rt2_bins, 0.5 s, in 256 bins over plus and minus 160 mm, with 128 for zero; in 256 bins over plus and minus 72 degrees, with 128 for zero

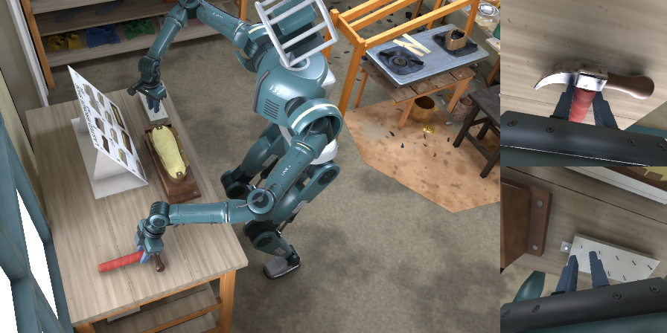R 445 -307 67, -1 0 -100, 50 -86 -1, 20. L 664 282 15, 35 0 -94, 0 100 0, 31. Base. Camera 763 1140 1476, -30 -57 -77, -91 40 7

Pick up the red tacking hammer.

0 128 128 128 128 128 128 209 125 128 158 128 128 138 255 128 128 128
